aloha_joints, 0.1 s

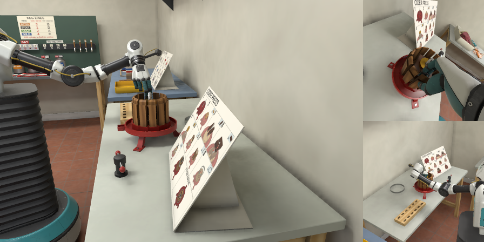R joints 63 18 51 -29 -105 88, 582 -510 180, 12 -4 -99, -34 -94 0, 10, tips 15 34 124, 23 58 125, 6 58 125, -10 43 56, -22 42 51. Torso joints 291. Base. Camera 93 -1559 454, 51 80 -33, 84 -54 0
[1.101, 0.315, 0.883, -0.514, -1.830, 1.536, 0.10, 0.015, 0.034, 0.124, 0.023, 0.058, 0.125, 0.006, 0.058, 0.125, -0.010, 0.043, 0.056, -0.022, 0.042, 0.051, 0.291, 0.000, 0.000, 0.000]

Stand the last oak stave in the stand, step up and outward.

[1.089, 0.314, 0.885, -0.510, -1.822, 1.543, 0.00, 0.015, 0.044, 0.121, 0.023, 0.053, 0.124, 0.006, 0.053, 0.123, -0.010, 0.043, 0.056, -0.022, 0.042, 0.050, 0.291, 0.000, 0.000, 0.000]
